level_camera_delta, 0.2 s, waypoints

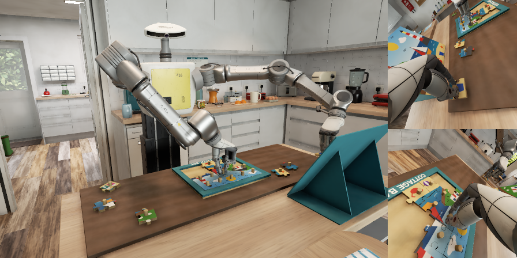R 104 368 826, 0 100 1, 82 -1 57, 3, tips 16 37 135, 17 63 136, 7 48 73, -10 45 65. L 553 341 937, 0 100 0, 69 0 72, 1, tips 16 -37 134, 18 -61 136, 7 -48 73, -11 -45 65. Base. Camera 412, -1 24 97, 100 3 0

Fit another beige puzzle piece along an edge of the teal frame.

R500496500500500498508t499493499i499508500m500500502r500500502 L420480490499501500499t500496499i501505498m500500500r500500500 B500500500
